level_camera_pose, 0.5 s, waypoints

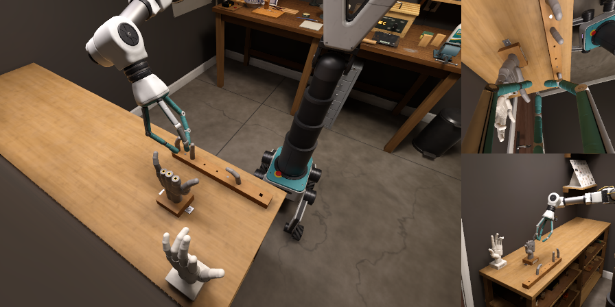R -120 457 413, 41 86 -31, 91 -35 24, 32, tips 0 -22 200, 20 11 200, -19 11 199. Base. Camera 653, 3 76 65, 100 -3 0
R470614353541586469591465524032t500500500i500500500m500500500 B500500500

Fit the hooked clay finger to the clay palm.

R482625354554577466560493579032
